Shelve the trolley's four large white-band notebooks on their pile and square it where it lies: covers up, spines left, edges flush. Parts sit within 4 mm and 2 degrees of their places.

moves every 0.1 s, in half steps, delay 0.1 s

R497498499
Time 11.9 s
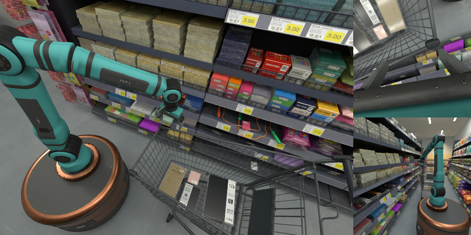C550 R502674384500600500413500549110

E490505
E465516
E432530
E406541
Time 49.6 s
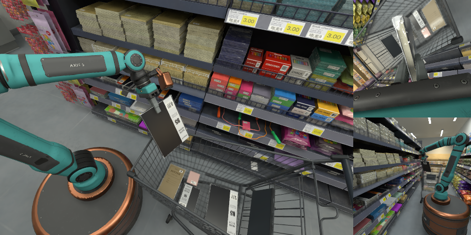C550 R485636374543582462443557559014

R405488603493468487500
R406494601493466487500
R404500597494466487500
R406504597493466488500
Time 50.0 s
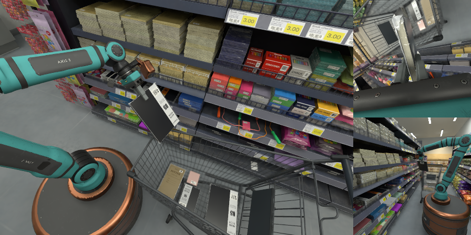C550 R469635391556576468437564544014

R404512595493466488500
R401516597494466484500
R399524597495464484500
R398530598496464484500
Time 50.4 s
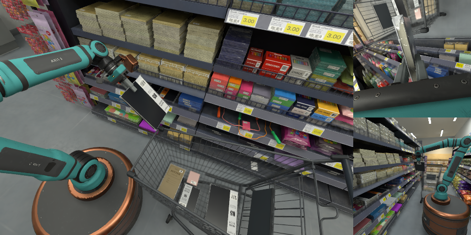C550 R453637407567571477435571529014

R399538594497464486500
R398544592497464484500
R399548589500462483500
R399554588501462483500
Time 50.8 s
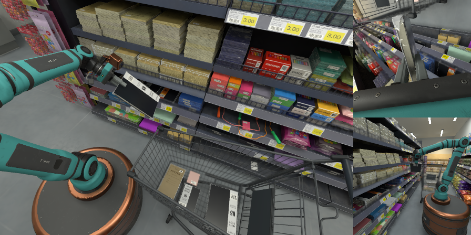C550 R437644423576564492437577514014

R398558586501464483500
R398564584500464484500
R398564584500464484500
R399566582501464484500
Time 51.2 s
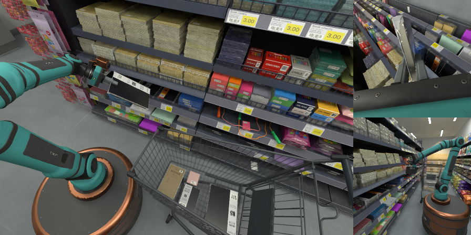C550 R420654437582557509443582501014

R398566581504464483500
R398568579504464481500
R396568579504464482500
R396570578505464482500
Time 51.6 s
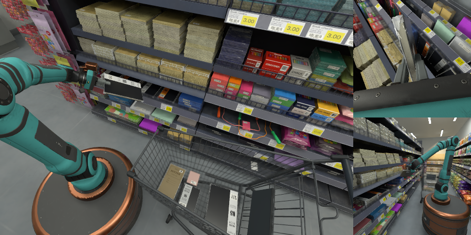C550 R403665451583548528452587491014

R397572575505464484500
R397572573505464484500
R395574570507466481500
R395576570508466481500
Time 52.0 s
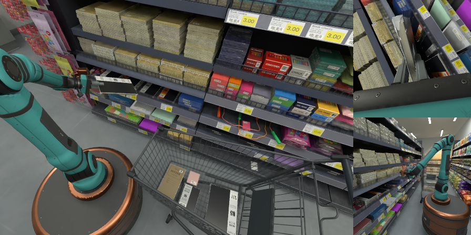C550 R386677464579540546463591484014

R396580566510466481500
R396582563511464484500
R395584559514464484500
R395584557514466484500
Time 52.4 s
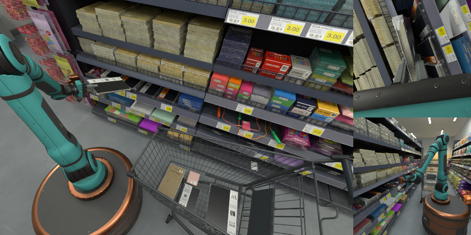C550 R371689473572531562474595483014

R396586555515466482500
R396588552517466484500
R394590547519466484500
R395590545519466485500
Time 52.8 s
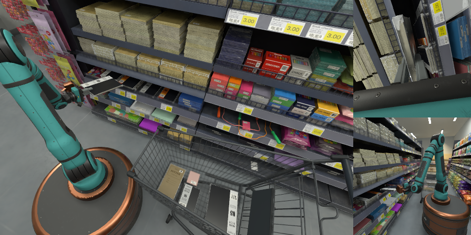C550 R351705484558518579487598487014

R402586540518468486500
R413580536518472486500
R427564528514478489500
R444552521514482492500
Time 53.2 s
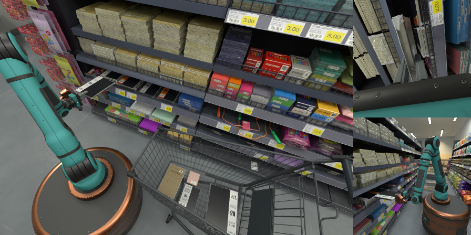C550 R337717490545507589496600494014

R464532512508488494500
hold
R494502502
hold
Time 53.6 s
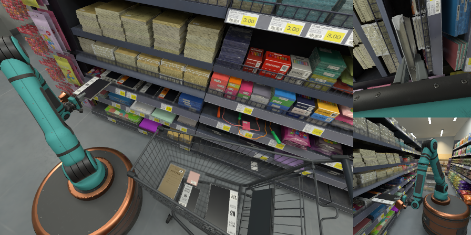C550 R329725493538502593500600498014

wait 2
R499494498506500499500
R500494500
R505496511
R513496527
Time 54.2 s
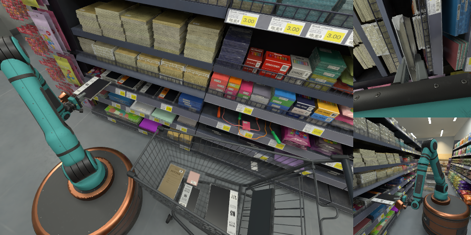C550 R329725493538501593500600499014

R521496547506500498500
R529496566
R537496586
R544496603
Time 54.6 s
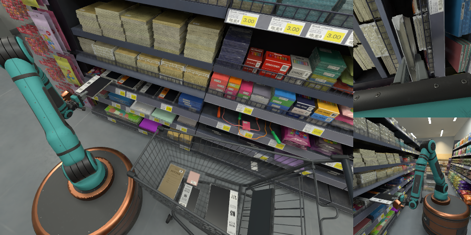C550 R332725500538500593500600500014

R549496610504500500500
R549494612
R546494609
R545496605
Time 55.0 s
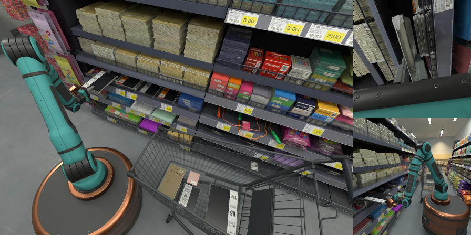C550 R339725518537500593500600500014

R544496603
R544496601
R543494599
R543494599
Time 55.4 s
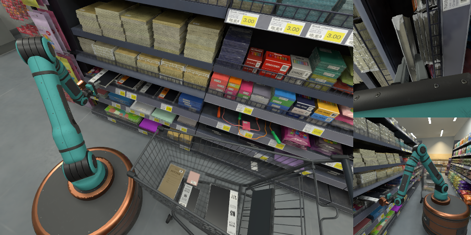C550 R347726536537500593500600500014

R540494592
R534498581
R526506561
R518512540
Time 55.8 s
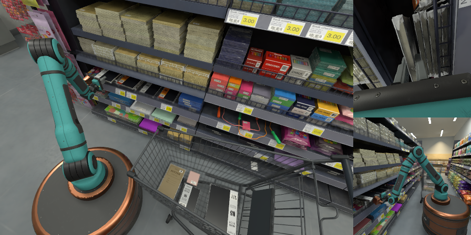C550 R353726552538500593500600500014

R511512522
hold
R501496502
hold
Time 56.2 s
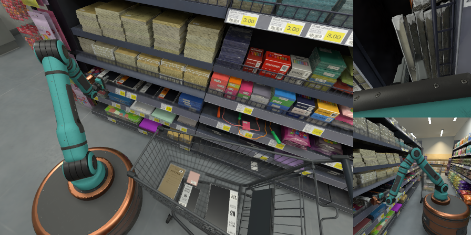C550 R356729557538500593500600500014

hold
hold
R499494498506500498500
R501492497
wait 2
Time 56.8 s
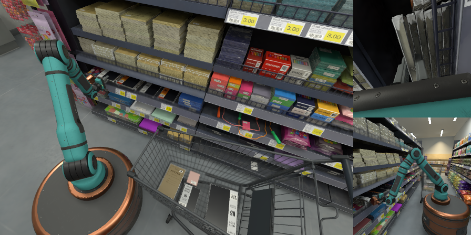C550 R355729557538499593500600501014

R502496499500500500510
R502496499500500500508
hold
hold
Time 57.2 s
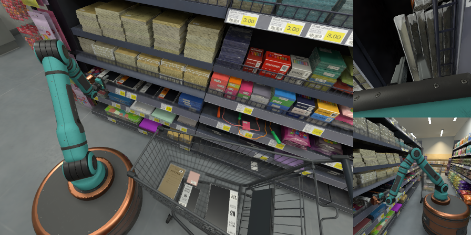C550 R356728557538499593500600501022

hold
R499498498
R498500494
R493500481
R489498468
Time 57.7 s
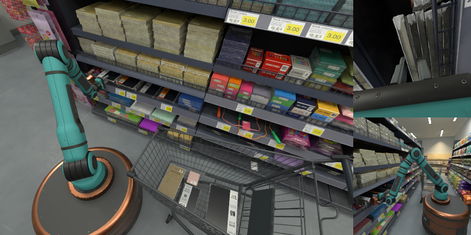C550 R356729557538499593500600501022

R483496453
R479496448
R479496448
R482492460
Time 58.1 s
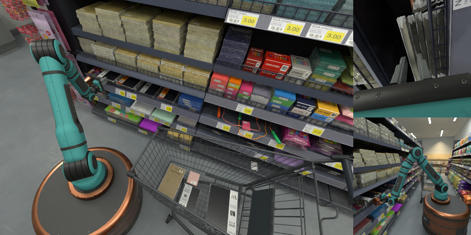C550 R353729550537499593500600501022

R482482477498500501500
R484472493
R492472507498502501500
R501478519
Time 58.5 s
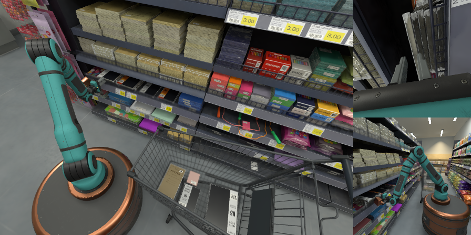C550 R350726546537499593500600501022

R509488527
R513492532
R516496534
R516496539
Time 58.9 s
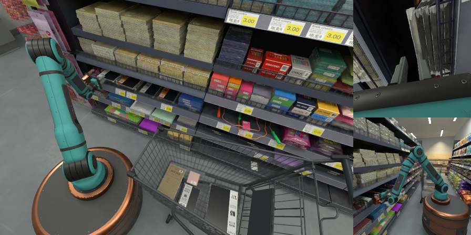C550 R351725551538500592500600500022

R517496541
R517496536
R513496527
R509496518
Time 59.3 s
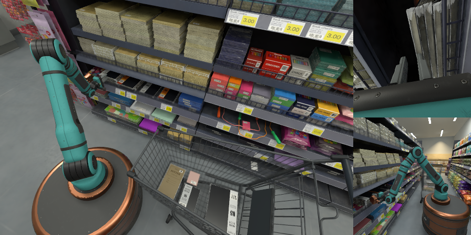C550 R354725557538500592500600500022

R504496509
hold
hold
hold
R495494483
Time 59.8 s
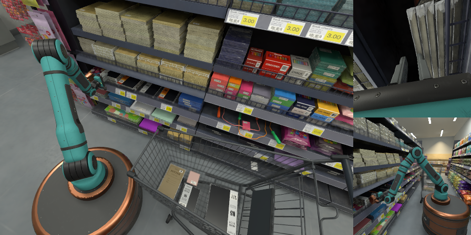C550 R354724559538500592500600500022

R488492464
R478488436
R472484414498502501500
R479478394495508504500
